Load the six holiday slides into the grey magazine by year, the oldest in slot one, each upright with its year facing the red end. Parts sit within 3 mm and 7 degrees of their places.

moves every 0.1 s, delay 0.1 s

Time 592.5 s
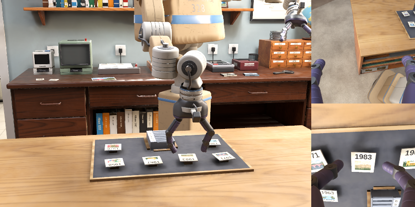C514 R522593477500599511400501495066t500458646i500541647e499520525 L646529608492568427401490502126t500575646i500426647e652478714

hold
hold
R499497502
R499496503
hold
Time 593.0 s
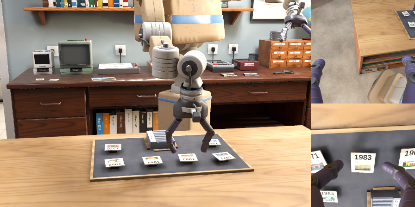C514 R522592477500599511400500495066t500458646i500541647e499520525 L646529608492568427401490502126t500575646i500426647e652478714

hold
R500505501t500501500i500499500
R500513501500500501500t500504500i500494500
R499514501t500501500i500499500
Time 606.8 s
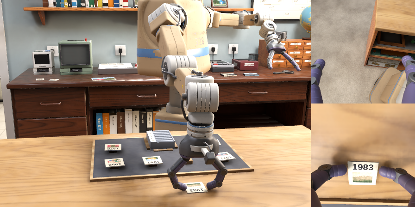C514 R523606442498600507401499487048t500467630i500532630e516543506 L645561639514568428404490472126t500575646i500426647e619512742

R499501501
R500501502
R500500502
R500501502t500500501
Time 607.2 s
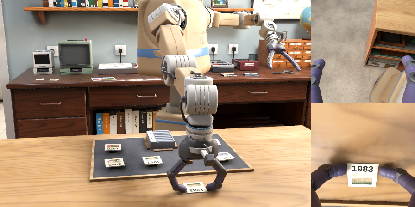C514 R523607442499600507401500487048t500467630i500532630e516542505 L645561639514568428404490472126t500575646i500426647e619512742

R499498502i500500501
hold
hold
Rt500500499
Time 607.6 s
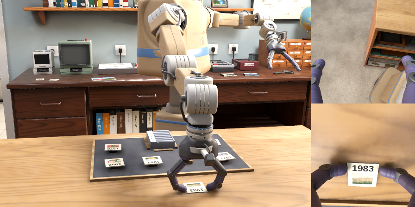C514 R523607442499600507401500487048t500468631i500532631e516543505 L645561639514568428404490472126t500575646i500426647e619512742

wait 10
Rt500511500i500488500
hold
Rt500508500i500488500
Rt500503498i500497498
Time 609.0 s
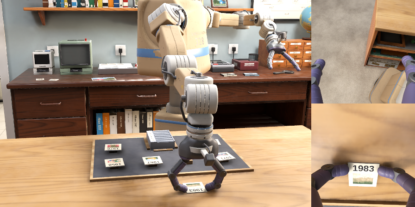C514 R523607442499600507401500487042t500471631i500530632e516543505 L645561639514568428404490472126t500575646i500426647e619512742

Rt500505496i500494496
R500500501
R499498501t500505498
R499498501
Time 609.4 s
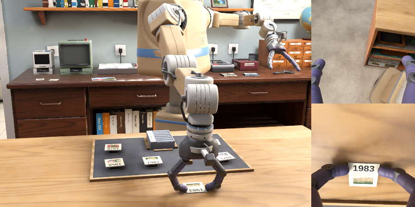C514 R523607442499600507401500487043t500471630i500530631e516542505 L645561639514568428404490472126t500575646i500426647e619512742

hold
hold
hold
hold
R500489499495501501500
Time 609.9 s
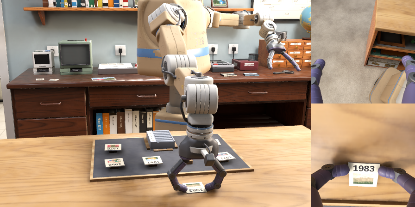C514 R523607442499600507401500487043t500471631i500530630e516542505 L645561639514568428404490472126t500575646i500426647e619512742

R500480497489501503500
R500478498482501504500
R500481498478501505500
R500483501473500505500
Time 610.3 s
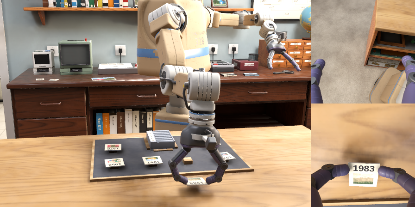C514 R523600440495599488401493489043t500471631i500530630e515551511 L645561639514568428404490472126t500575646i500426647e619512742

R500485503469499505500
R499486509467497503500
R498487515465496501500
R495487522465495499500
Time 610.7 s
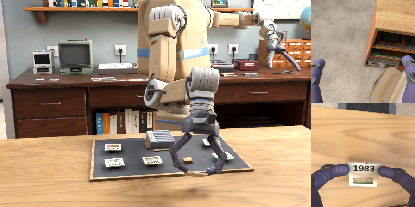C514 R523594441490584447402483492043t500471631i500530630e504567525 L645561639514568428404490472126t500575646i500426647e619512742

R494488528465494498500e429501537
R494490532469494497500e433489527
R493493535474494495500e450488525
R491493538477495494500
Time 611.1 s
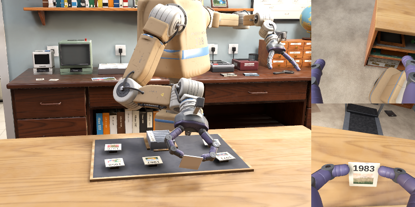C514 R521589451498551414402483493043t500471631i500530630e478569541 L645561639514568428404490472126t500575646i500426647e619512742

R489492543479495494500
R486491550480496493500
R485490555481496492500
R483490561484497492500
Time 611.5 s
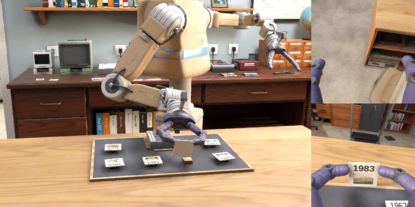C514 R517585470507525403401490490043t500471631i500530630e465567559 L645561639514568428404490472126t500575646i500426647e619512742

R482491564487497492500e479480553
R481494564491498493500
R481498560494498495500
R485506547497499497500
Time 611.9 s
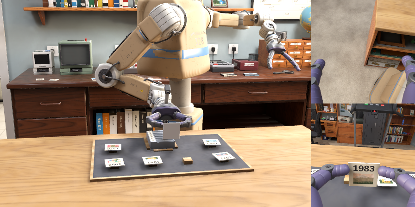C514 R510582496512509401401498487043t500471631i500530630e456559582 L645561639514568428404490472126t500575646i500426647e619512742

R489513532
R494510516t500505498i500494499
hold
hold
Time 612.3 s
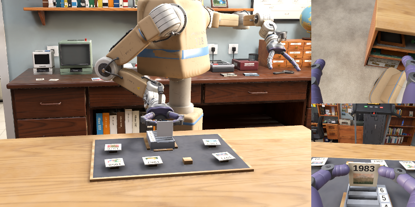C514 R507585508513507401401499487043t500471630i500531631e454553593 L645561639514568428404490472126t500575646i500426647e619512742

hold
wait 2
R499501498
hold
hold
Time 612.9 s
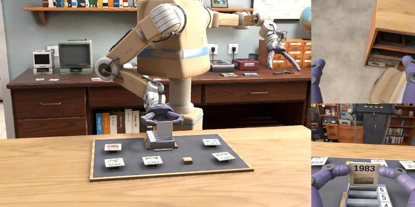C514 R507586508513507401401499487043t500472630i500531631e455553593 L645561639514568428404490472126t500575646i500426647e619512742

hold
R499501500501501499500
R499503500502502499500
R499504500502502500500
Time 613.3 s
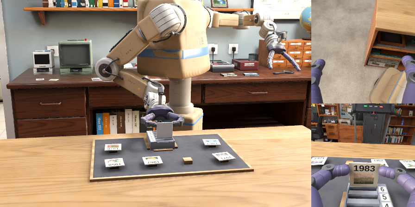C514 R507586507512507401401500488043t500472630i500531631e455554593 L645561639514568428404490472126t500575646i500426647e619512742

R499505500
R499505500500501500500
R499505499
R499505499
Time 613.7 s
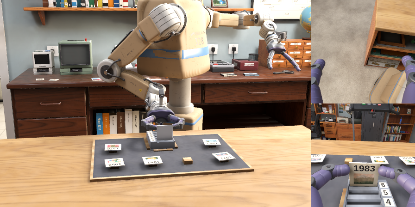C514 R507589507511508401401500489043t500472630i500531631e457555593 L645561639514568428404490472126t500575646i500426647e619512742

R498505500
R498505500
R499505500
R499506500
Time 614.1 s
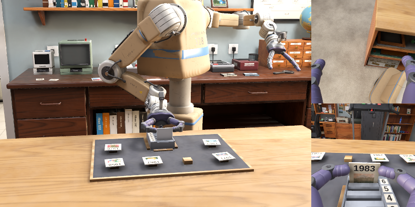C514 R507591507510508401401500490043t500472630i500531631e458556593 L645561639514568428404490472126t500575646i500426647e619512742

R499506500
R499505499
R499504499
hold
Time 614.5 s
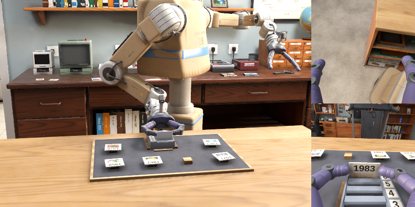C514 R507594507510508401401500490043t500472630i500531631e459557593 L645561639514568428404490472126t500575646i500426647e619512742

hold
Rt500503499i500494499
Rt500501499i500498499
Rt500499500i500501500
Rt500497500i500503502
Rt500497500
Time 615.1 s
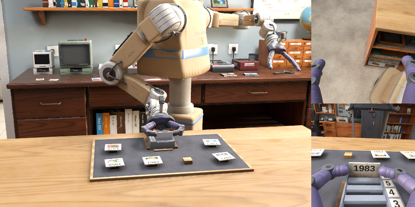C514 R507594507510508401401500490043t500472630i500531631e459558593 L645561639514568428404490472126t500575646i500426647e619512742

Rt500496501i500501500
hold
hold
hold
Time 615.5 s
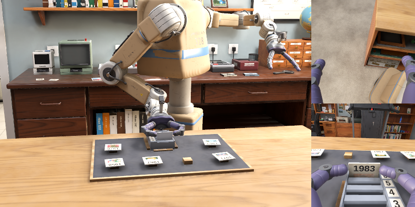C514 R507594507510508401401500490049t500467631i500533632e459558593 L645561639514568428404490472126t500575646i500426647e619512742

R499498500 L499497500
R499494500e499494497 L499492500e500492500
R499487500e499487497 L498485499e500484500
R498479499e499480499 L498478499e500478500
R498474499e498477501 L498474500e500476500
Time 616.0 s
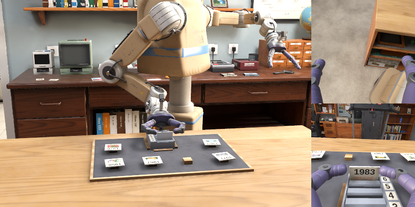C514 R507591507511508401401500489049t500467631i500533632e458555593 L645558639514568428404490472126t500575646i500426647e619508742

R499473500e498477501 L499472500e500475500
R499476500e499479500 L499475500e500477500
R499479499e500480500 L499478499e500479500
R499479499e500480500 L499478499e500478500
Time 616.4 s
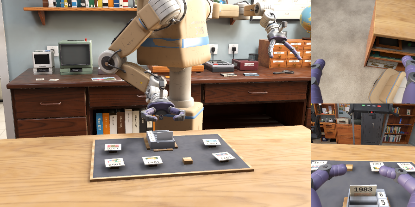C514 R507580507510508401401500490049t500467631i500533632e458546593 L645548639514568428404490472126t500575646i500426647e619498742

R499479500e500479500 L499478499e500478500
R498478500e500479500 L498478500e500478500
R498478500e500479500 L498478500e500478500
R499478500e500479500 L498477500e500478500
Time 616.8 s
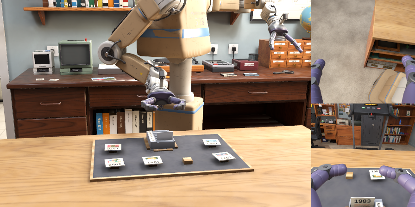C514 R507572507510508401401500490049t500467631i500533632e458537593 L645539639514568428404490472126t500575646i500426647e619489742

R499480500e500480500 L498478499e500479500
R499482499e501481500 L498480499e500480500
R498487499e503483500 L499486500e500484500
L499493500e500491500
